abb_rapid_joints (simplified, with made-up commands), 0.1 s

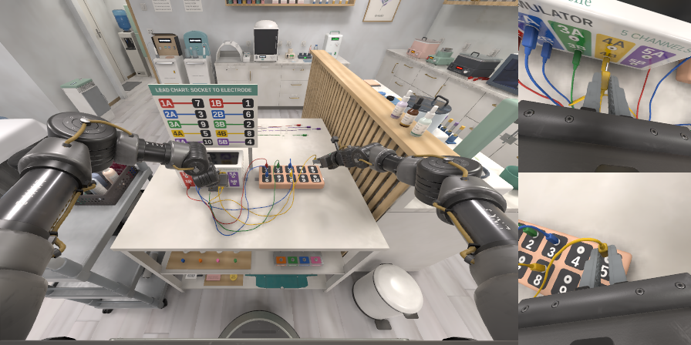R joints 77 31 -107 50 -16 10 -91, 799 -294 105, 64 37 -67, 50 -86 0, 12. L joints 92 21 -123 93 -47 -31 -21, 647 182 101, 55 1 -84, 1 -100 0, 12. Torso joints 852. Base. Head 0 45. Camera 132 1 690, 71 0 -71, 0 -100 0
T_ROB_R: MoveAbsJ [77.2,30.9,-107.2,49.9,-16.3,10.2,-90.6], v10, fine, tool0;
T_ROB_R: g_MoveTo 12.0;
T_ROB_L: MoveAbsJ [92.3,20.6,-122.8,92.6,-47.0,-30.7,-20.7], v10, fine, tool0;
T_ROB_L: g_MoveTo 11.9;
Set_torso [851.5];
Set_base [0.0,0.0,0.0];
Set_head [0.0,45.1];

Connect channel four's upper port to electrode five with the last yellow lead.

T_ROB_R: MoveAbsJ [76.5,30.8,-107.1,49.7,-15.6,10.1,-90.6], v60, fine, tool0;
T_ROB_R: g_MoveTo 0.0;
T_ROB_L: MoveAbsJ [92.1,20.9,-122.8,92.0,-46.0,-30.2,-21.7], v40, fine, tool0;
T_ROB_L: g_MoveTo 0.0;
Set_head [0.1,45.1];
